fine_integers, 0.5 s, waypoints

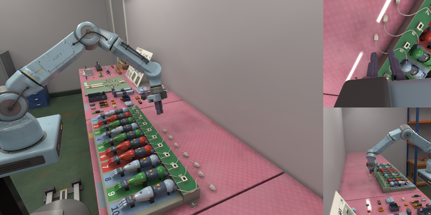R 660 -54 74, 1 -40 -92, -69 -66 28, 23. Base. Camera 360 -822 492, 33 84 -44, 92 -38 -3
65979,-5419,7352,25573,-10262,2319,2283,0,0,0

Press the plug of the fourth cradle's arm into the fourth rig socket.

67397,-7569,1072,23017,-12443,4709,2283,-2,-1,0
